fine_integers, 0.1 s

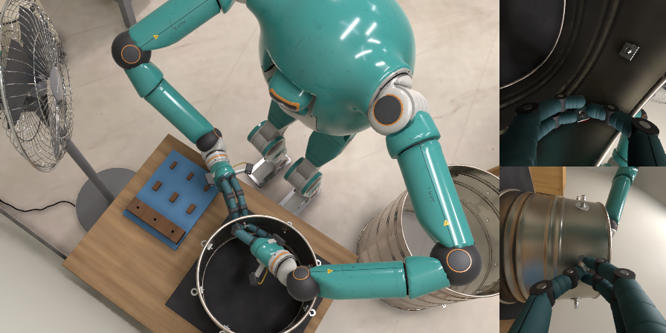R 427 137 135, 37 91 16, -19 -9 98, 0, tips 0 -4 144, 12 8 147, -12 2 145. L 441 162 130, -3 -83 -56, 45 -51 73, 6, tips 0 13 130, 12 -5 130, -12 -14 131. Base. Camera 644 344 1253, -27 -24 -93, -74 68 4
42690,13666,13475,2165,17995,20540,0,0,-389,14441,1151,760,14735,-1151,244,14472,44146,16249,12972,21221,4862,-3034,552,0,1316,12964,1151,-511,12962,-1152,-1381,13092,0,0,0

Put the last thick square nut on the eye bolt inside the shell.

42725,13736,13505,2155,17980,20578,0,0,632,13928,1152,-451,14197,-1152,-297,14195,43901,15941,12969,21237,4827,-3048,208,0,1103,12887,1151,-588,12973,-1152,-983,12887,-8,-7,0
